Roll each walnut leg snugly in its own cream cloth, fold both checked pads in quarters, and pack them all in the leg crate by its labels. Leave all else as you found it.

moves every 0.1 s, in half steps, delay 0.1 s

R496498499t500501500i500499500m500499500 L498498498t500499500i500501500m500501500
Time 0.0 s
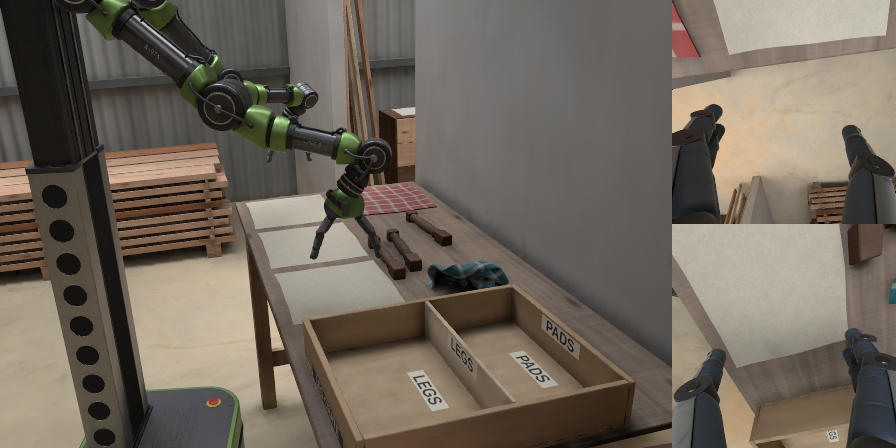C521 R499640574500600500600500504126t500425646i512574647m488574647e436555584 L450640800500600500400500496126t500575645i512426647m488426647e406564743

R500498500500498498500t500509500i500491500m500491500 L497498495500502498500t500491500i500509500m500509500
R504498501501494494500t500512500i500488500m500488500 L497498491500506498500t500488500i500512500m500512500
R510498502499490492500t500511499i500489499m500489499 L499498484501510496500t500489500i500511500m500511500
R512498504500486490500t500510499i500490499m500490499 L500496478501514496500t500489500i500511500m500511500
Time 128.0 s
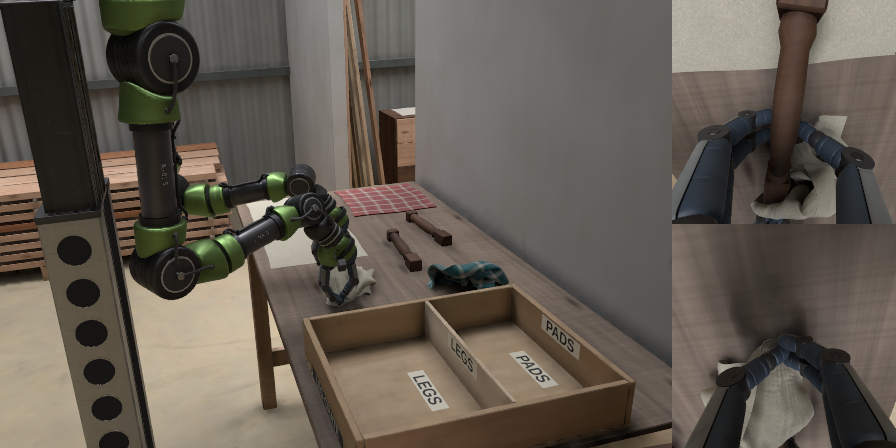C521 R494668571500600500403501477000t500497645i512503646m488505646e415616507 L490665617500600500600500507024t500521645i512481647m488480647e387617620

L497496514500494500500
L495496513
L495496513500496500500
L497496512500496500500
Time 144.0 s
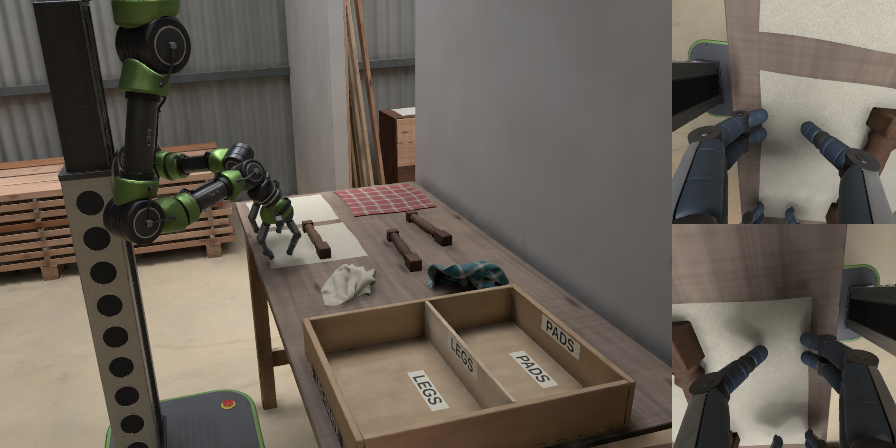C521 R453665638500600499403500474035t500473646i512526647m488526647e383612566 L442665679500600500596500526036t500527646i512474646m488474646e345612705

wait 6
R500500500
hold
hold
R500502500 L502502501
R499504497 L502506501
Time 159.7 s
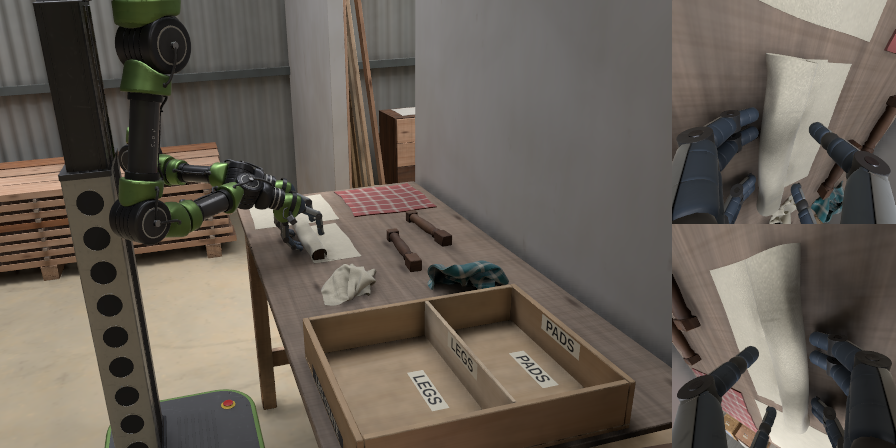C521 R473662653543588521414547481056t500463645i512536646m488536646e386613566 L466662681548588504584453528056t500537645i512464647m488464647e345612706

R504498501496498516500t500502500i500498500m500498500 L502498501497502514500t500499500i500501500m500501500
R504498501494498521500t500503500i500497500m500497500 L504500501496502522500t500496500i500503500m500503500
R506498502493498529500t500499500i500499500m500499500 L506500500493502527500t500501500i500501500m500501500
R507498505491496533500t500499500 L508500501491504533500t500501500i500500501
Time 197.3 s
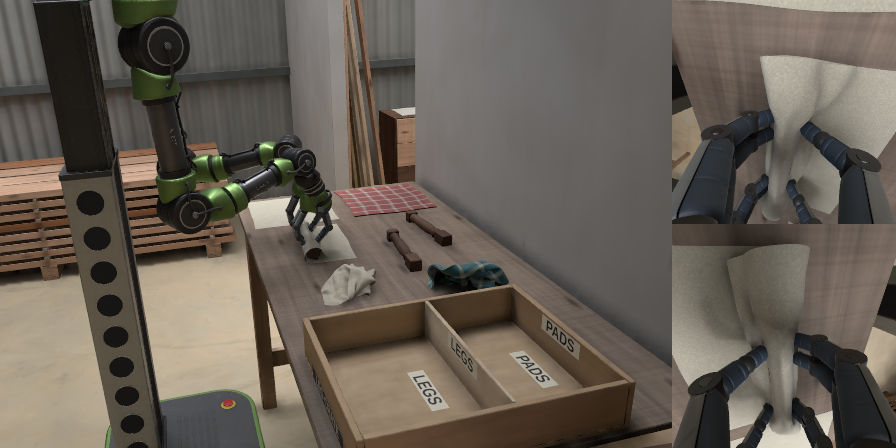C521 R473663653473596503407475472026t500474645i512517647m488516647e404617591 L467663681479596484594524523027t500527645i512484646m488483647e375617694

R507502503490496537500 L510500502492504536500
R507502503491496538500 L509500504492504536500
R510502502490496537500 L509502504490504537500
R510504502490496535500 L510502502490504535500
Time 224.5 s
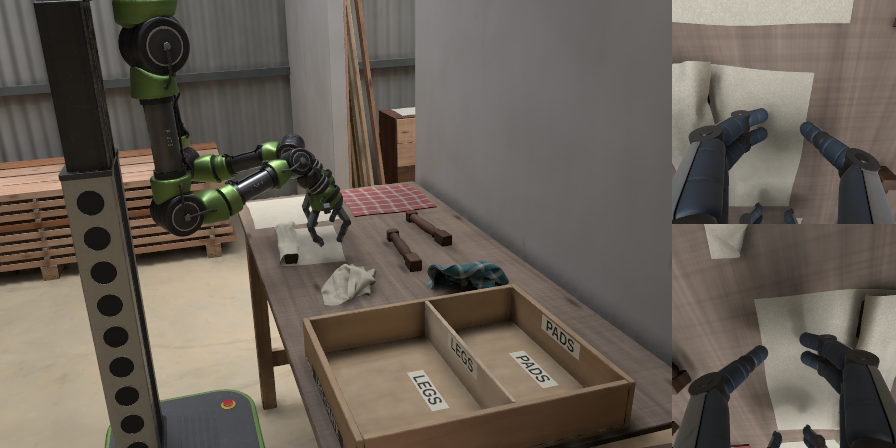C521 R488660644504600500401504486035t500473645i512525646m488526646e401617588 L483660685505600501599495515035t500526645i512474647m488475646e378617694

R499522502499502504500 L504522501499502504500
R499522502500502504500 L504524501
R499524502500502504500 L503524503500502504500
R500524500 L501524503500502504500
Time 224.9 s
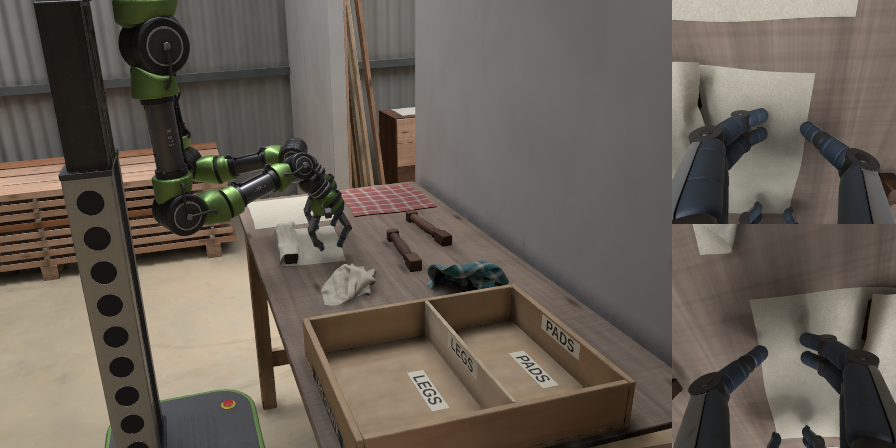C521 R488664644502600500401502487035t500473645i512525646m488526646e402617589 L483664685503600501599497514035t500526645i512474647m488475646e379617694

R500520500499500504500 L501520503
R500514500 L502516501499500504500
R500508500499500502500 L500510500499500502500
L500504500
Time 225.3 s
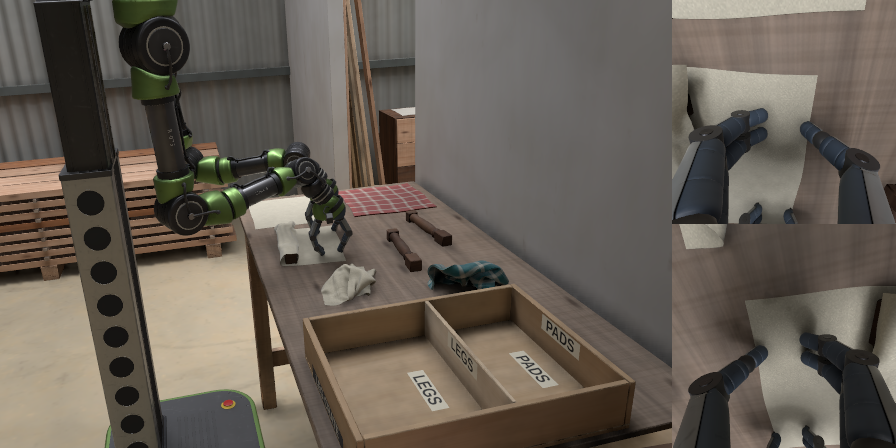C521 R488667644500600499401500487035t500473645i512525646m488526646e402617590 L484667686500600500599500513035t500526645i512474647m488475646e380616694

hold
R498500499
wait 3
R498502499 L498502499
L498504499
R498504499
Lt500501501
Lm500500501
hold
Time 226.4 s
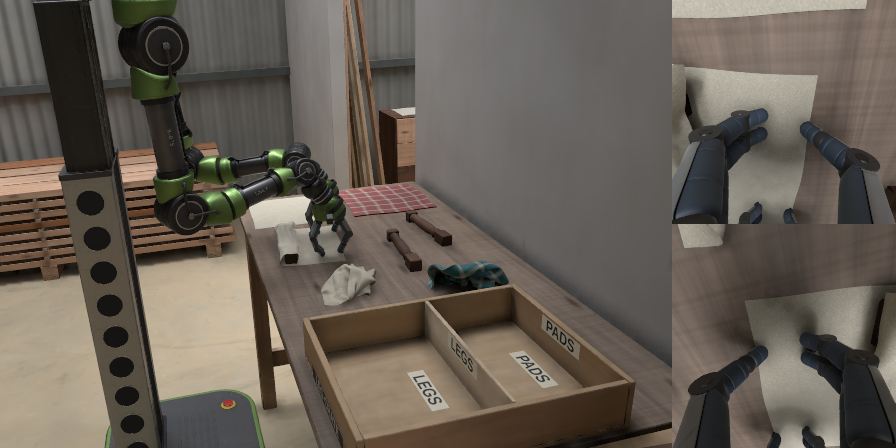C521 R489668644500600500401500487035t500474645i512525646m488526646e403617590 L484667686500600501599500513035t500526646i512474646m488474647e381616694

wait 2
Rt500504500i500496500m500496500 Lt500495500i500505500m500505500
R497502501 L498504499
Rt500504500i500496500m500496500 Lt500494500i500505500m500506500
Rt500504500i500496500m500496500 L496502499t500495500i500505500m500505500
R497504501t500504500i500496500m500496500 Lt500495500i500505500m500505500
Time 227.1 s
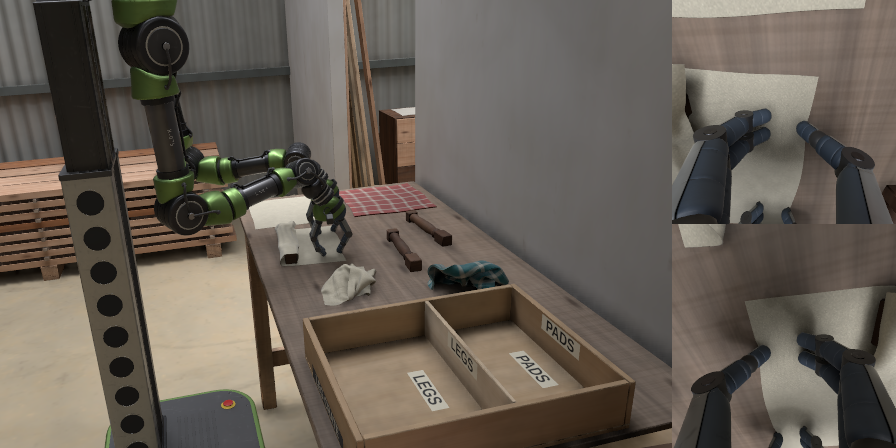C521 R489668644500600500401500487028t500477645i512522646m488522646e403617590 L484667686500600500599500513026t500522646i512478647m488479647e381616694

Rt500504500i500496500m500496500 L496504499t500495500i500505500m500505500
Rt500504500i500496500m500496500 Lt500495500i500505500m500505500
R496502499t500504500i500496500m500496500 Lt500495500i500505500m500505500
Ri500496500m500496500 Lt500495500i500505500m500505500
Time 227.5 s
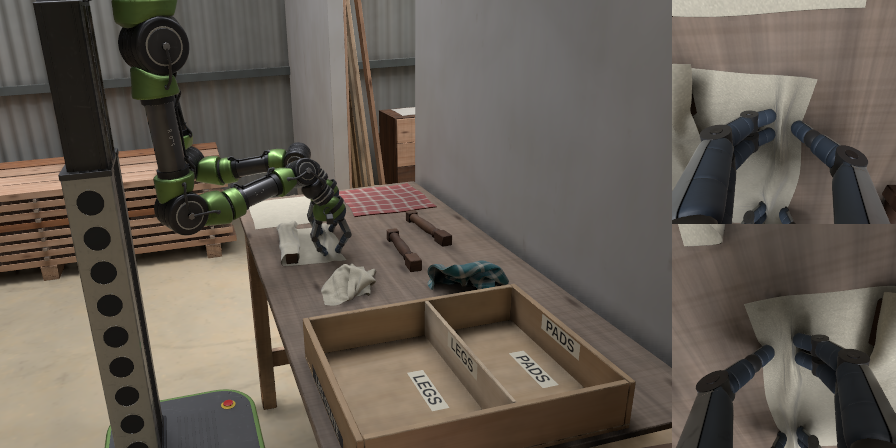C521 R489668644500600500401500487020t500481645i512518646m488519646e403617590 L484667686500600500599500513015t500516645i512484647m488484647e381616694

R498504499t500503500i500496500m500496500 Lt500495500i500505500m500505500
Rt500503500i500496500m500496500 Lt500495500i500505500m500505500
Rt500503500i500496500m500496500 Lt500495500i500505500m500505500
R498502499t500503500i500496500m500496500 Lt500496500i500505500m500505500
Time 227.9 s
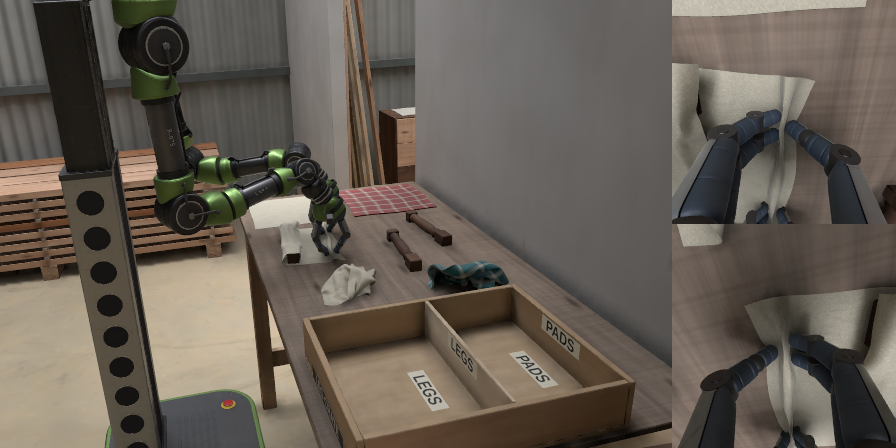C521 R489668644500600500401500487011t500485645i512513646m488514646e403617590 L484668685500600500599500513003t500510645i512489647m488490647e381616694

Rt500503501i500496500m500496500 Lt500496500i500505500m500505500
Rt500503501i500496500m500496500 Lt500495500i500505500m500505500
R498504499t500503500i500496500m500496500 Lt500495500i500506500m500506500
Rt500504500i500495500m500496500 Lt500500499i500507499m500502499
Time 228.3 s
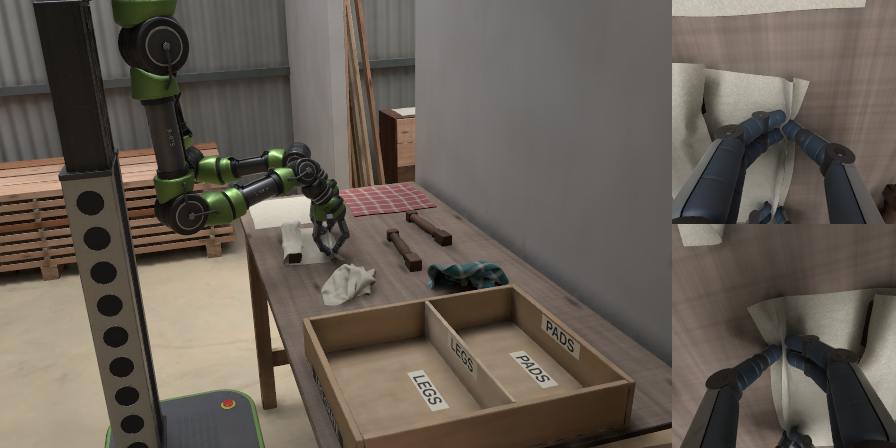C521 R489667644500600500401500487003t500489645i512509646m488510646e403617590 L484667685500600500599499513000t500507646i512493647m488493647e381616694

Rt500504500i500495500m500496500 Lt500494498i500505498m500506498
Ri500495500m500496500 L497504501t500490496i500507497m500508497
R498502499t500504500i500495500m500495500 Lt500489496i500507497m500508497
Rt500499500m500495500
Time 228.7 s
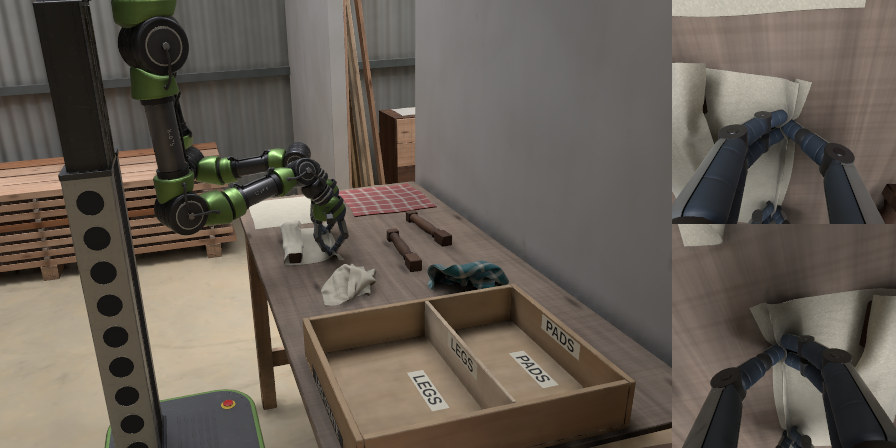C521 R489667644500600500401500487000t500492645i512505647m488507647e403617590 L484667685500600500599499513000t500507647i512495648m488494648e381616694

Rt500501499i500498499m500496499
Rt500505498i500495498m500496498
Rt500509497i500493497m500494497
hold
L496504499
R497504501
hold
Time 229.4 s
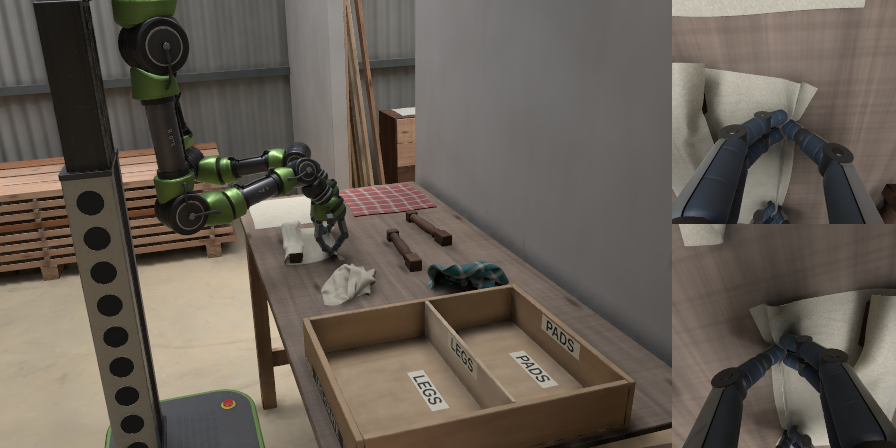C521 R489667644500600500401500487000t500492646i512504647m488505647e403617590 L484667685500600500599500513000t500506647i512495648m488494648e381616694

L497504497
R497504503
hold
R497502503 L497504497
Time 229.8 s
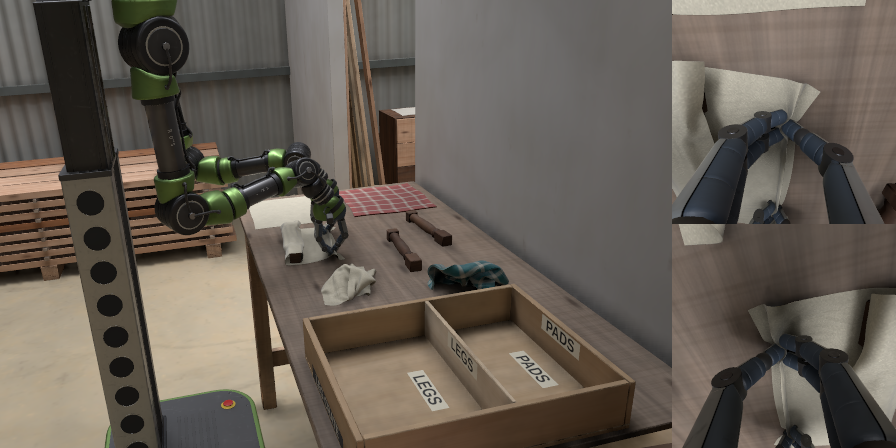C521 R489667645500600499401500487000t500492646i512503647m488505647e403617590 L484667685500600500599500513000t500506646i512495648m488494648e381616694

hold
R497504501
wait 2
R497500501 L498502499
R496498500 L496498499
R496492500501500498500 L496492499501500498500
R494486500 L494486498
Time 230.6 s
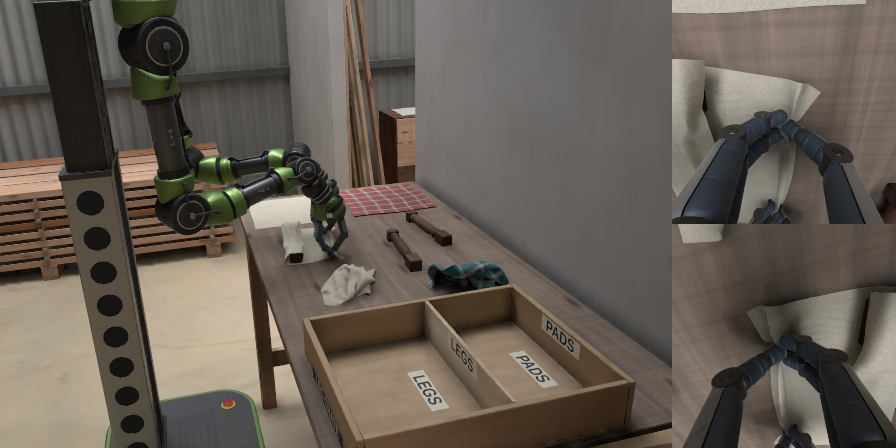C521 R488667645500600499401500487000t500492646i512504647m488505647e403617590 L484667685500600500599500513000t500506646i512495648m488494648e381616694

R494480500501500496500 L492480499501500496500
R492476499501500496500 L490476498500500496500
R487472499500500494500 L486472499500500494500
R483470500501500492500 L482470497501500492500
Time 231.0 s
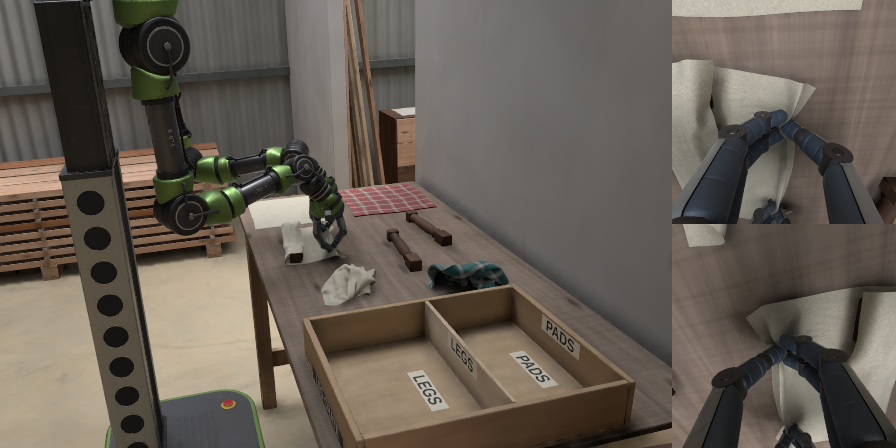C521 R488665645501600500401501487000t500492646i512504647m488505647e402617589 L483665685502600501599498513000t500506647i512495648m488494648e379617694

R477470497501500492500 L475470497501500492500
R474472496502500490500 L472472495502500490500
R469472496502500490500 L470474494502500490500
R467474496500500489500 L469474496502500490500
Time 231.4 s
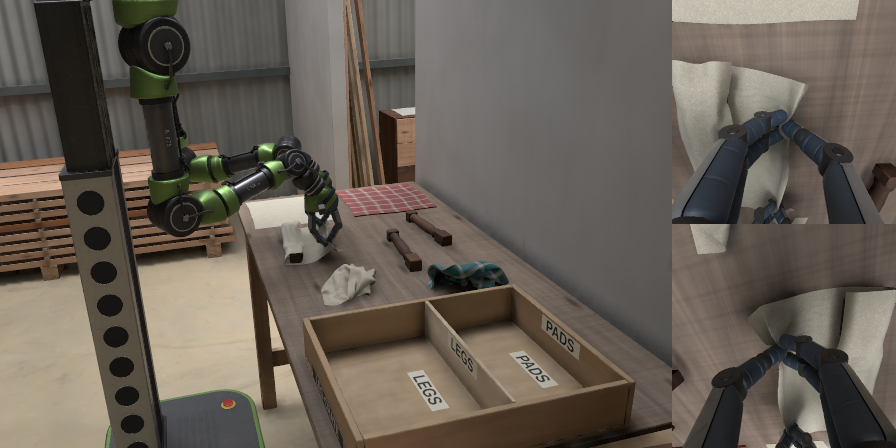C521 R485660645506600501401506487000t500492646i512504647m488505647e399617586 L480660684507600501599493513000t500506647i512495648m488494648e374617694

R467474496501500487500 L467476496500500489500
R467476496501500487500 L465476495501500487500
R465478497503500488500 L464480494501500487500
R463482496503500488500 L461482495503500488500
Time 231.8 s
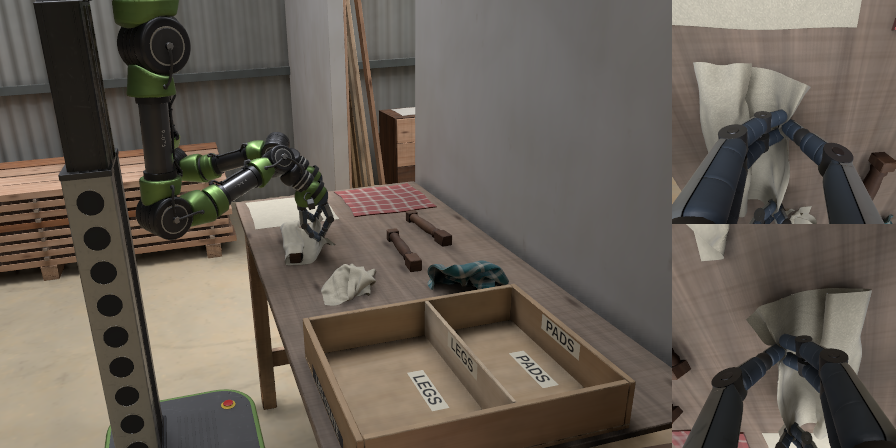C521 R480656644513599501402513487000t500492646i512504647m488505647e394616582 L475656683513599502598487513000t500506647i512495648m488494648e367617696

R463488496501500487500 L462488493503500488500
R463492496501500486500 L462492493503500486500
R461496495501500486500 L461498495501500486500
R461498495503500486500 L459500494501502486500
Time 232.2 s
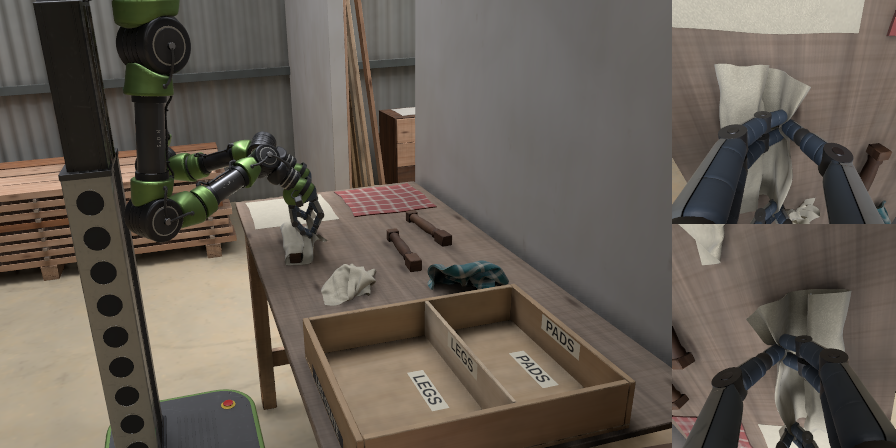C521 R474653643520598502403520488000t500492646i512504647m488505647e390615576 L469653683520598504597479513000t500506647i512495648m488494648e358616698

R459500494503500486500 L459500494501502486500
R459502494501500486500 L457500494501500486500
R459502494501500486500 L459500494501500486500
R459502494501500486500 L459502494501500486500
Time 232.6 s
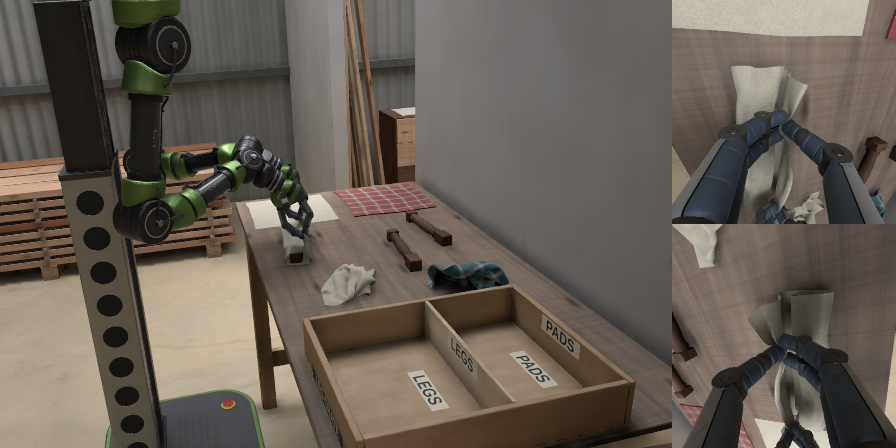C521 R468653643528596503405528488000t500492646i512504647m488505647e387614568 L463653682529596504595471512000t500506647i512495648m488494648e348613702

R461506495501500486500 L461506495502500484500
R463510496502500484500 L462510493502500484500
R464514494502500484500 L463516496502500484500
R465516495501500486500 L465518497502500484500
